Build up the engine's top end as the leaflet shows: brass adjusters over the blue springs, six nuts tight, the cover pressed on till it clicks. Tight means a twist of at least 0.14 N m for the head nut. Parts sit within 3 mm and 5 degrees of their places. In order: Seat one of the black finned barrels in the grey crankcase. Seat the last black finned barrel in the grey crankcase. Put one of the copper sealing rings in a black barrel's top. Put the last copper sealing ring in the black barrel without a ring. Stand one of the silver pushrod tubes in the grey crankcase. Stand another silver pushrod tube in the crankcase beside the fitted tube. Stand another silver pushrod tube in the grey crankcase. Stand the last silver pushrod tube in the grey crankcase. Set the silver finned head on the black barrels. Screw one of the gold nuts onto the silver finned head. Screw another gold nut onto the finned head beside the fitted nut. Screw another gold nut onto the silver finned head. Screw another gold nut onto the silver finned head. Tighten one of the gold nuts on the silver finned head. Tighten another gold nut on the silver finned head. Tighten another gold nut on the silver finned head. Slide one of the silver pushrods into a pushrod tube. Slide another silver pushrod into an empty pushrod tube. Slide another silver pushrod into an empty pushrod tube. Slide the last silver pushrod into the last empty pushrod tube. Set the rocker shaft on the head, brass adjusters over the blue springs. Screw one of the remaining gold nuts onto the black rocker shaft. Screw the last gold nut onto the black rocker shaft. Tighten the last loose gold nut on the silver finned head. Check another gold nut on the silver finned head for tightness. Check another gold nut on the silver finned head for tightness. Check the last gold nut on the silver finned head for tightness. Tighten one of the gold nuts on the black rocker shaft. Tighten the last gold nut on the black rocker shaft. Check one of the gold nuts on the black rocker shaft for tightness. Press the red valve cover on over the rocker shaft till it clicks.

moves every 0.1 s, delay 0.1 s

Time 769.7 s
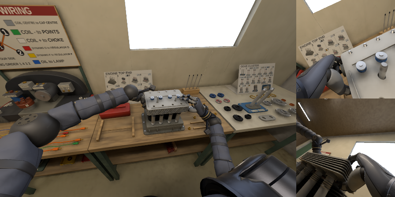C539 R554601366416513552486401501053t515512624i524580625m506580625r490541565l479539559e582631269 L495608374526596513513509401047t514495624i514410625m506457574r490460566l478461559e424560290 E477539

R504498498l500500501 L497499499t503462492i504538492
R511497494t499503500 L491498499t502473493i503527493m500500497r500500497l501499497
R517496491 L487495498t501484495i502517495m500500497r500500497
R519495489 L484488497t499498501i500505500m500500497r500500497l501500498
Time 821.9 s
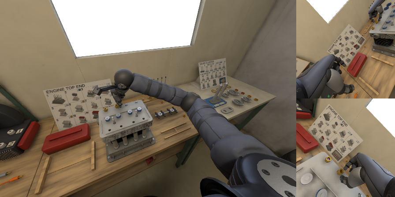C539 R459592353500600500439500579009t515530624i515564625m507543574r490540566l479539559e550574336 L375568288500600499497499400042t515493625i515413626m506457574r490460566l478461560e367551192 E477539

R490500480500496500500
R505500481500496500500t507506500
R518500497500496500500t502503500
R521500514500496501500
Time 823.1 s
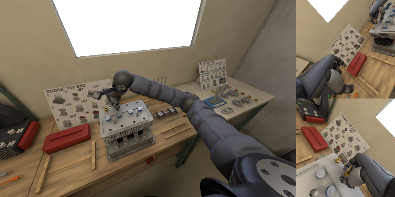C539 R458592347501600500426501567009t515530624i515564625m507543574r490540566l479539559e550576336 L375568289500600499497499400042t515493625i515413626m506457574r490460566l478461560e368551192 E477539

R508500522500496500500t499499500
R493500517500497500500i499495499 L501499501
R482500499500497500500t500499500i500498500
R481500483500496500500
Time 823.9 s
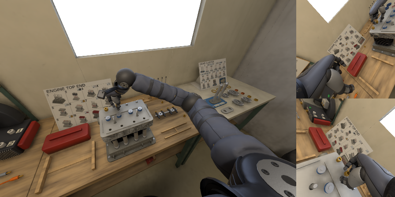C539 R459592347501600500418501558009t515529624i515564625m507543574r490540566l479539559e552575336 L375567289500600499497499400042t515493625i515413626m506457574r490460566l478461560e368551192 E477539

R505501523500496500500
R491501516500497500500 L501500501
R482499496500496500500
R484499480500496500500
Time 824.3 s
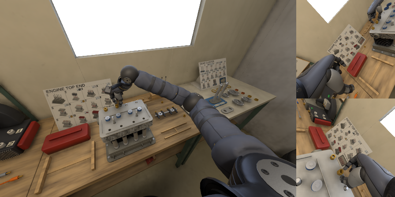C539 R458592354500600500415500553009t515529624i515564626m507543574r490540566l479539559e553575335 L375567288500600499497499400042t515493625i515413626m506457574r490460566l478461560e367551192 E477539

R498499477500496500500
R511500485500496500500t506506500
R517500504500496500500 L500500499
R515500520500496500500t501501500
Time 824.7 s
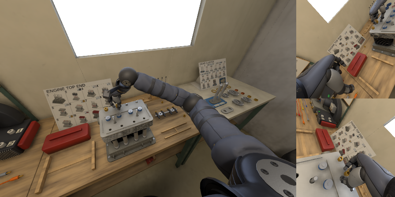C539 R459592347501600500412501548009t515529625i515564626m507543574r490540566l479539559e553576336 L375567289500600499497499400042t515493625i515413626m506457574r490460566l478461560e368551193 E477539

R502501523500497500500
R489501515500497500500t499499500 L501500502
R483500494500496500500 L501500501
R486499479500496500500
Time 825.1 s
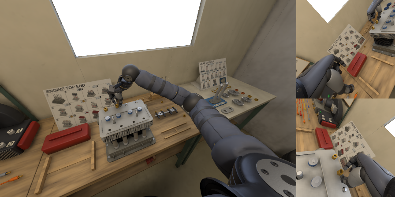C539 R458592353500600500409500542009t515529625i515564626m507543574r490540566l479539559e553575335 L375567288500600499497499400042t515493625i515413626m506457574r490460566l478461560e367551192 E477539

R500500477500496500500t503501500
R513500485500496500500t507506499
R517500506500496500500 L500499499
R512500522500496500500t501501500e512496500
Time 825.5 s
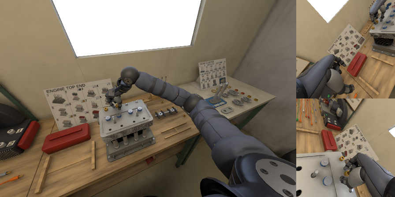C539 R460592347501600501407501537009t515529624i515564626m507543574r490540566l479539559e554576336 L375568289500600499497499400042t515493625i515413626m506457574r490460566l478461560e368551193 E477539

R499500523500497500500t499500500
R488501513499497500500
R484501493500496500500
R489499478501496500500
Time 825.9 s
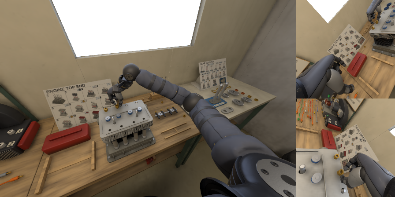C539 R457593353501600499405501532009t515529624i515564626m507543574r490540566l479539559e553575335 L375568288500600499497499400042t515493625i515413626m506457574r490460566l478461560e368551192 E477539

R503499477500496500500 L500500499
R514499487500496500500t507506500
R516500508500496500500t503503500
R509501523499496500500t500501500
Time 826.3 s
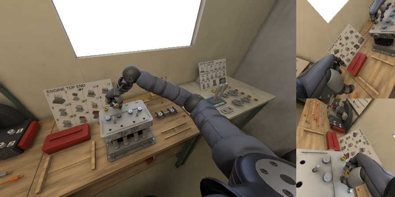C539 R460592347501600501403501526009t516530625i515564626m507543574r490540566l479539559e555576336 L375568289500600500497500400042t515493625i515413626m506457574r490460566l478461560e368551192 E477539

R496501523500497500500t499499500 L500500501
R487501513500497500500
R488500504
hold
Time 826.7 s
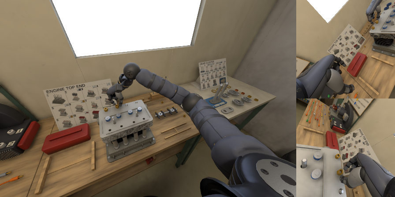C539 R457593354501600500402501520009t515529625i515564626m507543574r490540566l479539559e553575335 L375568288500600499497499400042t515493625i515413626m506457574r490460566l478461560e368551192 E477539

hold
hold
R498500487500498500500t500501500
R497500475500497500500
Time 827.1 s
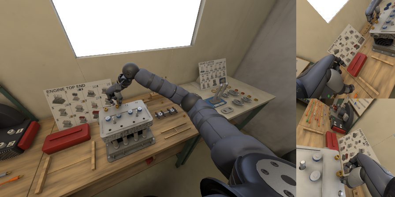C539 R457592354501600500402501520010t515529625i515564626m507543574r490540566l479539559e552575335 L375568288500600499497499400042t515493625i515413626m506457574r490460566l478461560e368551192 E477539

R505500477500496500500t503501500
R514499489500496500500t506505499
R515499509500496500500
R507500524499496500500t500501500
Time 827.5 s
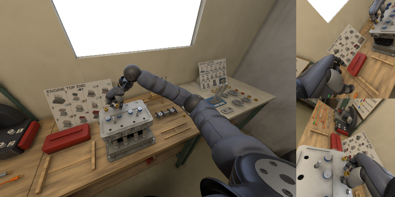C539 R460592348501600501401501515009t515530624i515564626m507543574r490540566l479539559e555576336 L375568288500600499497500400042t515493625i515413626m506457574r490460566l478461560e368551192 E477539

R495501523500496500500
R485501510500496500500
R485500489500496500500
R494499475500497500500
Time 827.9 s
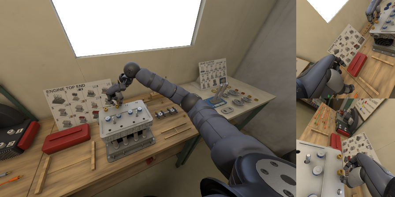C539 R457593353501600500400501508009t515530625i515564626m507543574r490540566l479539559e552575335 L375568288500600499497499400042t515493625i515413626m506457574r490460566l478461560e368551191 E477539

R508500478500496500500t503501500
R517500491500496500500t507505499
R513500512500496500500
R503500524500496500500t501501500
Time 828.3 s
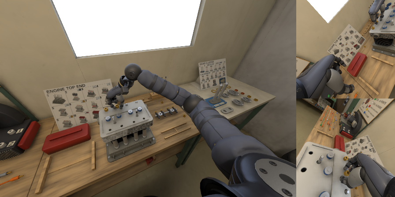C539 R461592348501600501400501503009t515529624i515564626m507543574r490540566l479539559e554577335 L375568288500600499497499400042t515493625i515413626m506457574r490460566l478461560e368551192 E477539

R491500521500497500500t499500500
R484501507500497500500
R488500487500496500500e492497501
R498499475500496500500
